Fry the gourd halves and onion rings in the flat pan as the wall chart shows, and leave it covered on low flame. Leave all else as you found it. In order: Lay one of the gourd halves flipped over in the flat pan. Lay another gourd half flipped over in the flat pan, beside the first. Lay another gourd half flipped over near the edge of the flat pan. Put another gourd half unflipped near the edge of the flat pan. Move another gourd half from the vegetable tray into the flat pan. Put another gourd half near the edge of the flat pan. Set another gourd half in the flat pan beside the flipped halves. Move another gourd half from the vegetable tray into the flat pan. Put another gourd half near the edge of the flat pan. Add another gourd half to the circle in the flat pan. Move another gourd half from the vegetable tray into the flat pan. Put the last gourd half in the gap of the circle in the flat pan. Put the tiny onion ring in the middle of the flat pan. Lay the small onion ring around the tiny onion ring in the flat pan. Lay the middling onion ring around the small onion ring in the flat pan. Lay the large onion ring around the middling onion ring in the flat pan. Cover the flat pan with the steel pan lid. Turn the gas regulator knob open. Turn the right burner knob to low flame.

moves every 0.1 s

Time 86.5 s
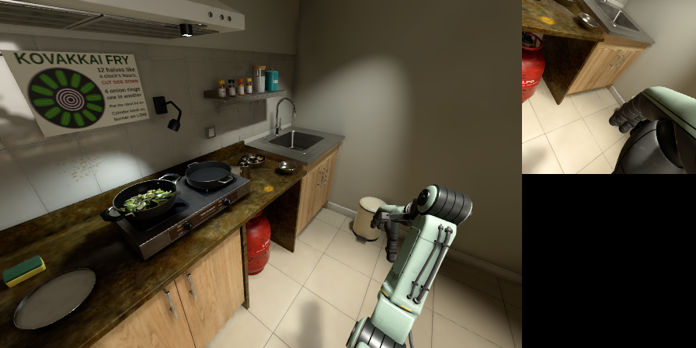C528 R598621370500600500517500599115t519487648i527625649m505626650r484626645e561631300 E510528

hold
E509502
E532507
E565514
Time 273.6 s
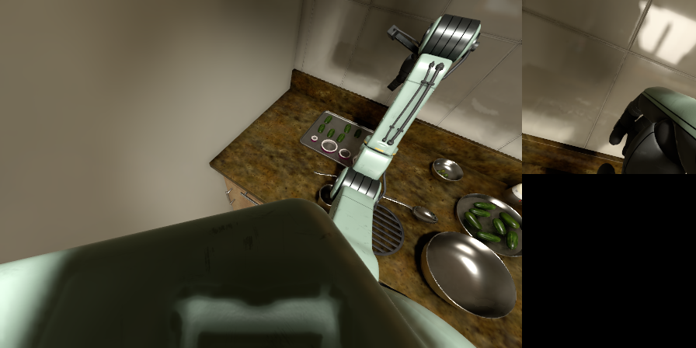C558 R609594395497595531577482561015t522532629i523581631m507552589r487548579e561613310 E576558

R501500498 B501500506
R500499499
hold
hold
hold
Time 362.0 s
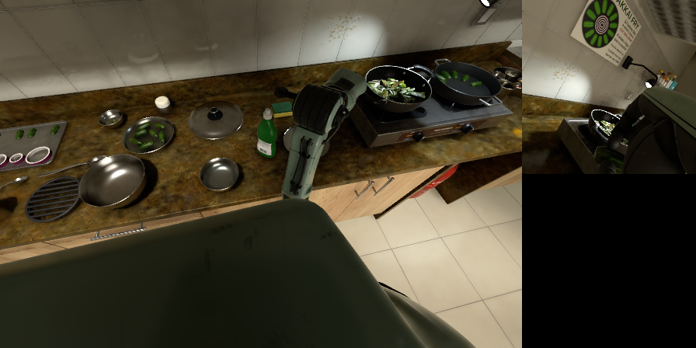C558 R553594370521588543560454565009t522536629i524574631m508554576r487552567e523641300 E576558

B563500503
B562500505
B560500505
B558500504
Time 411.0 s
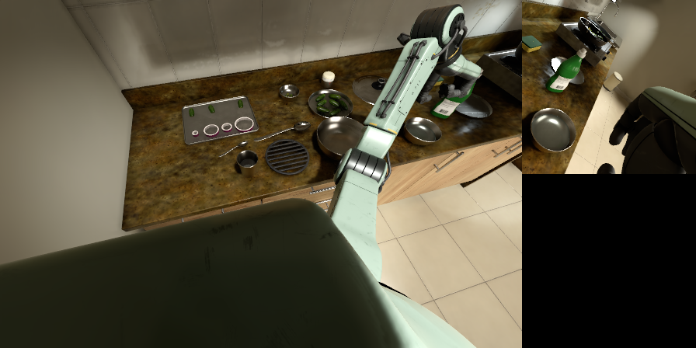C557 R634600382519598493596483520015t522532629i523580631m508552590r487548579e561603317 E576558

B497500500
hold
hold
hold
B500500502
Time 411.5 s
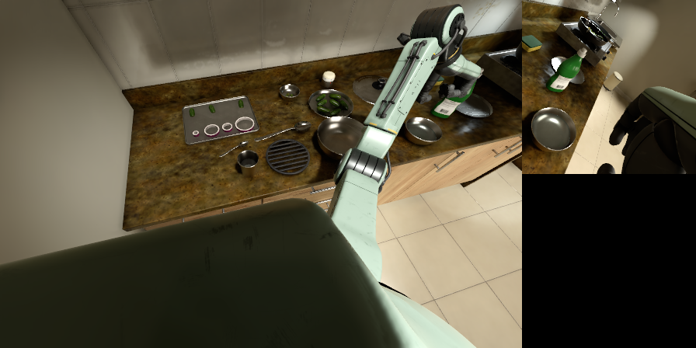C558 R634601382519598493596483520015t522532629i523580631m508552590r487548579e561603317 E576558

B501500507
B502500514
B504500521
R499500501 B505500527
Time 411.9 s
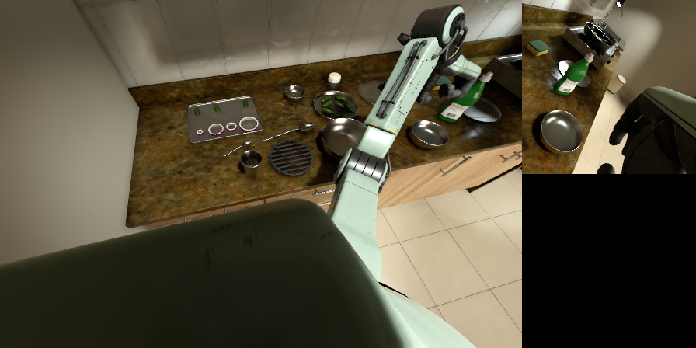C557 R634600382519598493596483520015t522532629i523580631m508552590r487548579e561603317 E576558

B506500533
B506500538
B507500543
R499500500 B508500548
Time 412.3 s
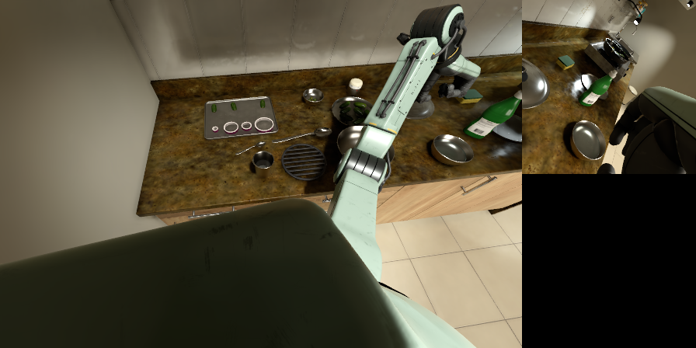C557 R634600382519598493596483520015t522532629i523580631m508552590r487548579e561603317 E576558

B509500553
R500500501 B510501557
B510501561
B510501563
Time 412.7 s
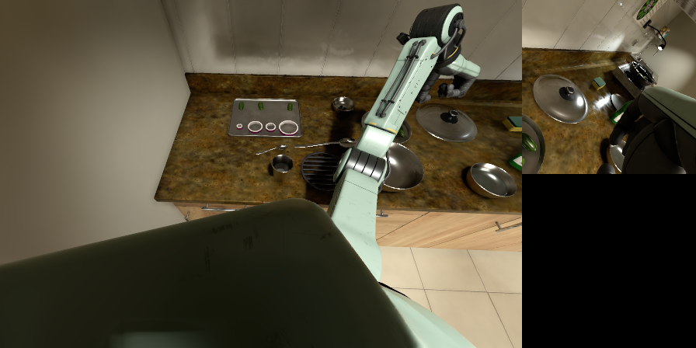C558 R634601382519598493596483520015t522532629i523580631m508552590r487548579e561602318 E576558

R499500500 B511501564
B512501566
B512501568
B511501568
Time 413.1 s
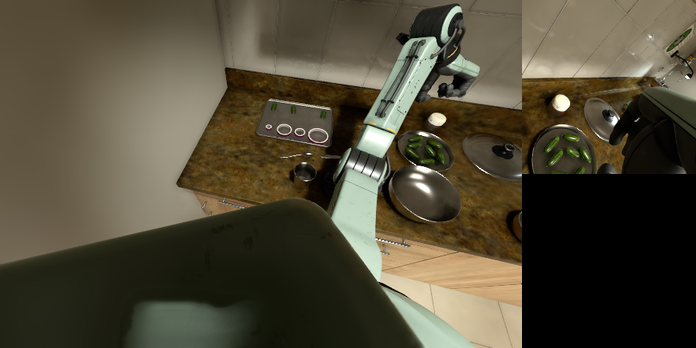C558 R634601382519598493596483520015t522532629i523580631m508552590r487548579e561602318 E576558

B511501568
B511501567
B511501565
B511501563
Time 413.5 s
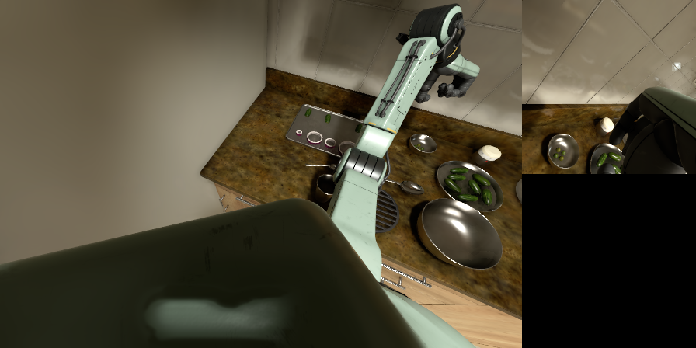C558 R634601382519598493596483520015t522532629i523580631m508552590r487548579e561603318 E576558

B511501561
B510501558
B509501554
B508501550
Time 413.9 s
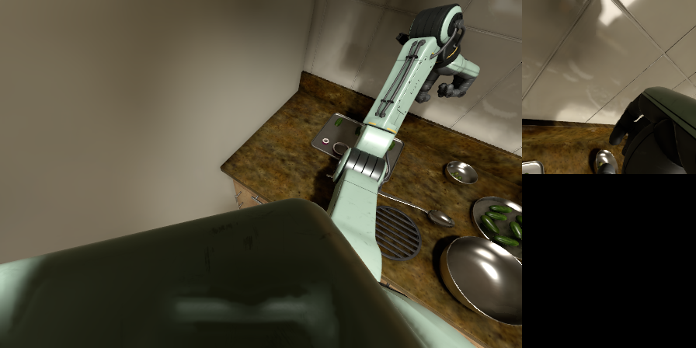C558 R634601382519598493596483520015t522532629i523580631m508552590r487548579e561602317 E576558

B508501545
R501500499 B507501540
R501500499 B506501534
B504500529
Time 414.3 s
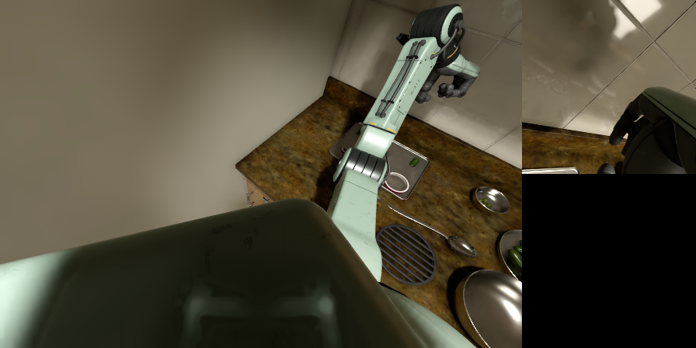C558 R634601382519598493596483520015t522532629i523580631m508552590r487548579e561603317 E576558

R500499499 B503500523
B503500517
R501500498 B502500511
hold
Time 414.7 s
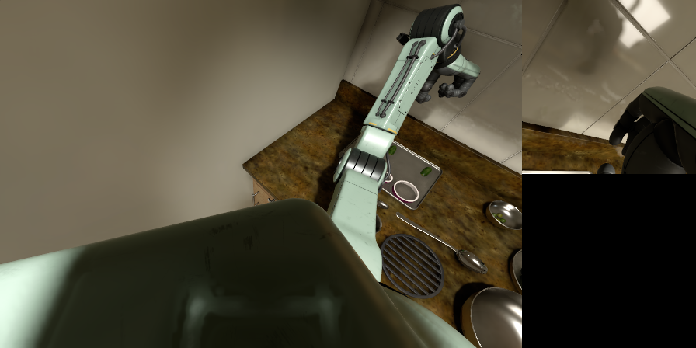C558 R634601382519598493596483520015t522532629i523580631m508552590r487548579e561603317 E576558

R501500499
hold
hold
hold
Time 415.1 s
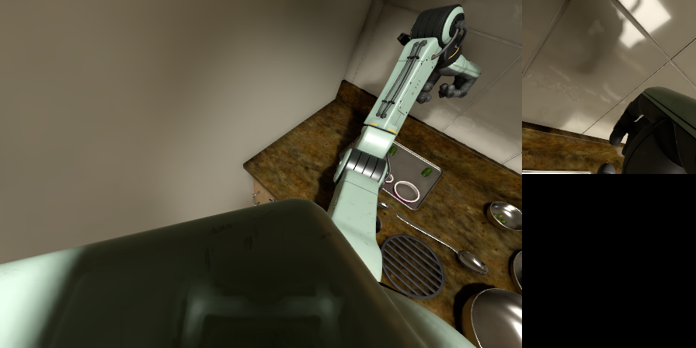C557 R634600382519598493596483520015t522532629i523580631m508552590r487548579e561603317 E576558

R501517499503507501500
R501535497506515503500
R501546496507520504500
R502548496507522504500
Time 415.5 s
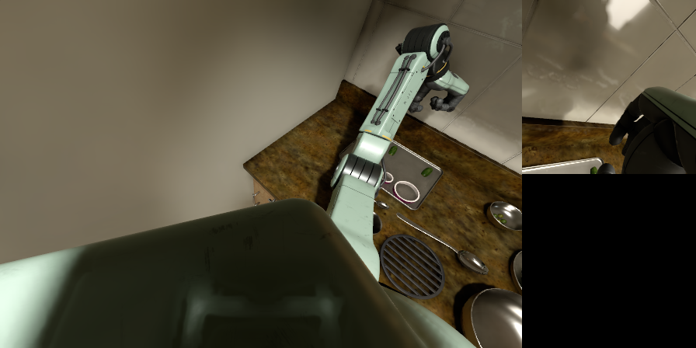C558 R635613381514599497599486501015t522532629i523580631m508552590r487548579e560607316 E576558

R502550496508522504500
R501550495508521503500
R501549495508521503500
R500548496508521503500
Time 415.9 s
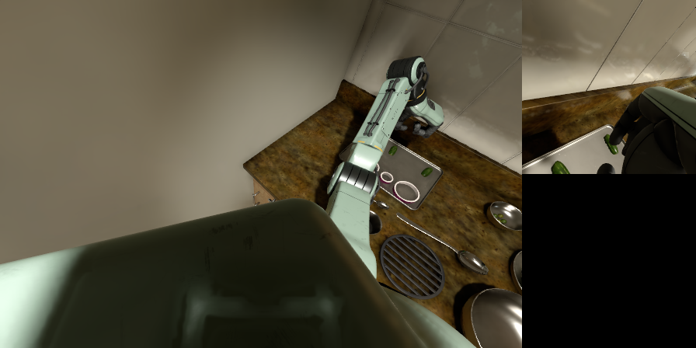C558 R635635379509599505594493467015t522532629i523580631m508552590r487548579e559612313 E576558

R501541496507519503500
R501533496505515503500
R500519498503509501500
hold
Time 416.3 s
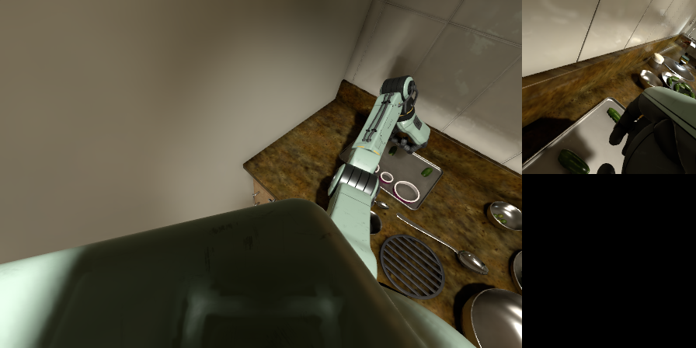C558 R635650378508599511584500446015t522532629i523580631m508552590r487548579e559612313 E576558

R499499500
hold
R501502501501500500500
R506514507505504498500
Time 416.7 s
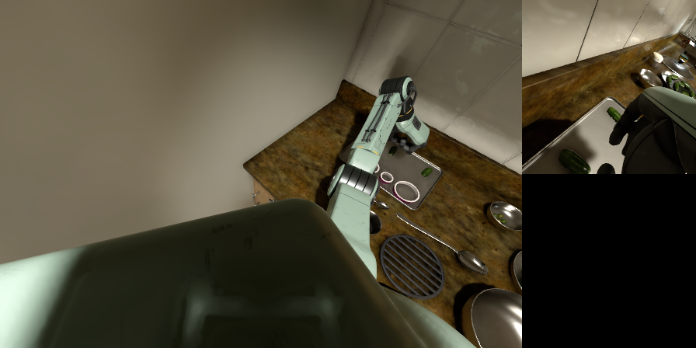C558 R635650379508599512584500446015t522532629i523580631m508552590r487548579e559613313 E576558

R511525513508507495500
R512529514509508494500
R509526512509507494500
R505522507506504496500
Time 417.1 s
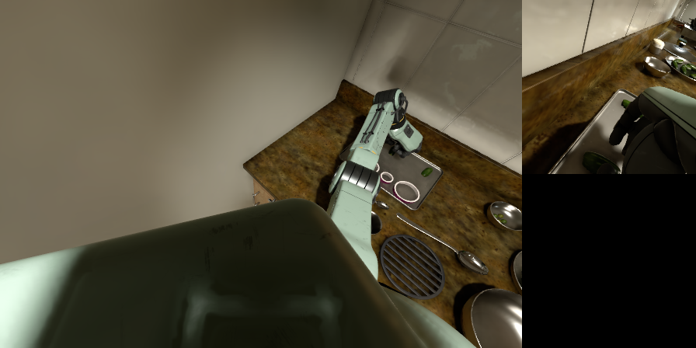C558 R640662384517596523578501437015t522532629i523580631m508552590r487548579e560610314 E576558

R502517503
R502513502
R501510501
hold
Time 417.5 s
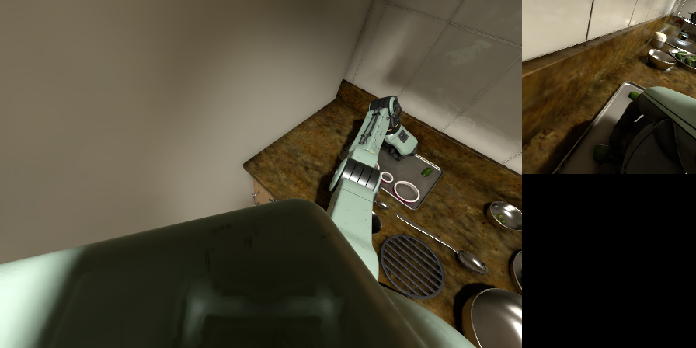C557 R641667386519595524577501436015t522532628i523580630m508552590r487548579e560609314 E576558

Ri500501500
hold
hold
Rt500503501i500497501
Rt500505501i500496501
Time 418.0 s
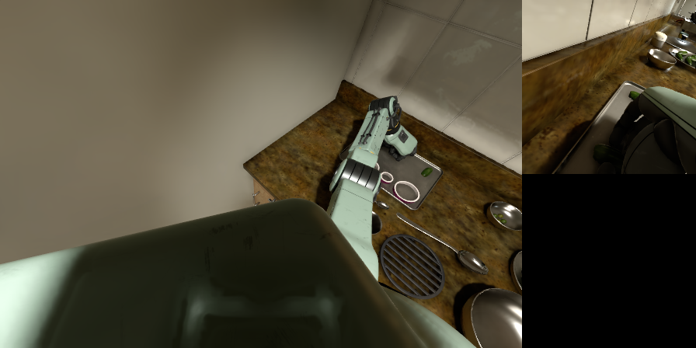C557 R641667386519595525577501436013t522534628i523579630m508552590r487548579e560609314 E576558

Ri500496500
R500504499t500503500i501495500
Ri501495500
Rt500500499i500497499m500500499
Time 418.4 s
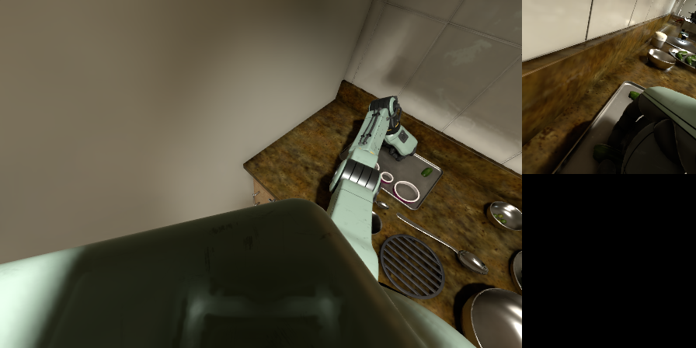C557 R641667386519595525577501436009t523536629i524575631m508552590r487548579e560609314 E576558

Rt500504497i501494497m500500496r500500497
Rt500508496i501492496r500500496
R499501500m500500496
R499496500t501510496i502490496m500500496r500500497
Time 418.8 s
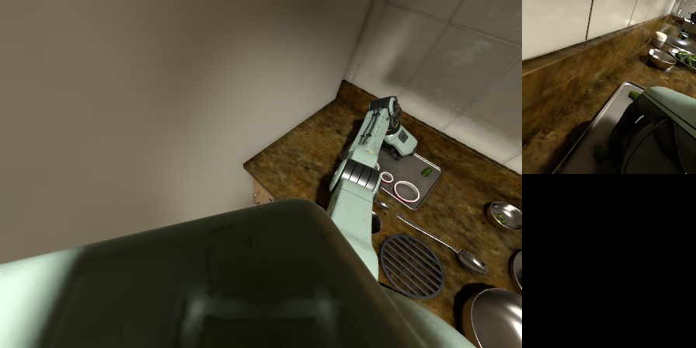C558 R641667386519595524577501436008t523536628i524575630m508552585r487548575e560609314 E576558

R500488500m500500496r500500497
R500480499t500507498i501493498m500500496r500500497
R497473499500499499500t500504499i500496499m500500496r500501497
R493467499499497498500m500500496r500501497
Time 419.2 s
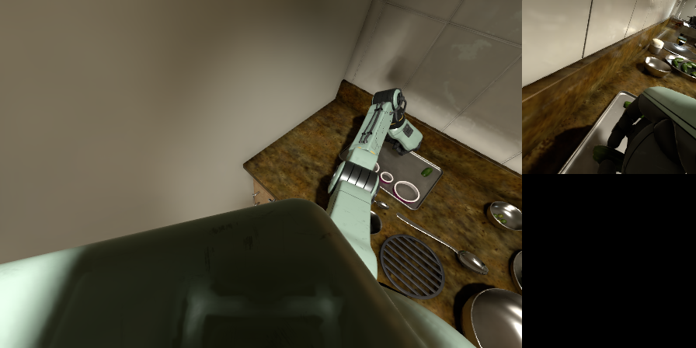C558 R640658386519595525578500437008t522536629i524575631m508552580r487549572e559611314 E576558

R486466499499495498500t501505498i501495498m500500496r500501497
R480472499499492497500t501506497i501494497m500501497r500501497
R476478497498490495500t501507497i501493497
R472478497498488494500t500508497i501492496m500501499r500502499
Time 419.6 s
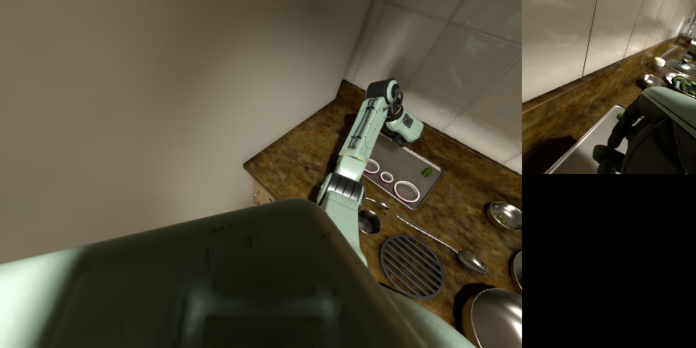C558 R633646385521594525584495446009t523536629i524575631m508553576r487550568e553620311 E576558

R469476496498487494500t501509496r500502499
R466474496498485494500t501510496i502490495
R464472495498484494500t501511496i502489495
R463471495498484493500
